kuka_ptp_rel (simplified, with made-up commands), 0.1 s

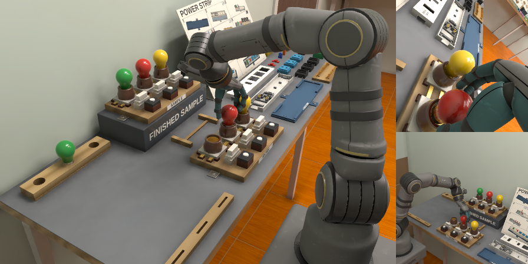R joints 63 15 55 105 -49 79 115, 402 -194 99, 1 1 -100, -31 -95 -1, 53, tips 12 6 104, 20 72 105, 5 73 105. Torso joints 411. Base. Camera 26 560 578, 44 -71 -54, -85 -53 0

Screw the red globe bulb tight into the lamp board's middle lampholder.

PTP_REL {A1 1.30, A2 -5.97, A3 -2.90, A4 3.74, A5 6.91, A6 -10.38, A7 -14.72}
GRIP(53.1)
